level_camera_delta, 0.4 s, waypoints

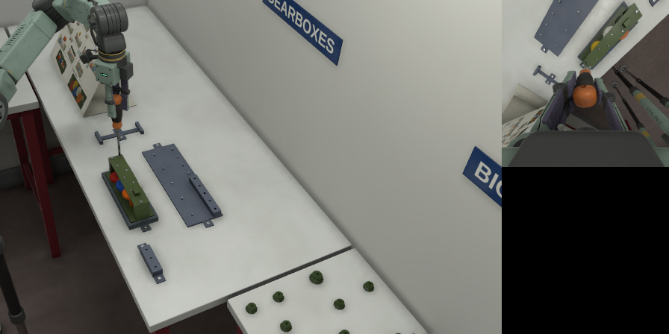R -268 878 1199, 0 100 0, -33 0 -94, 31. Base. Camera 1921, 6 66 75, 100 -9 0

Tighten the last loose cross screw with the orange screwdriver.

R498502500500601500471 B500500500
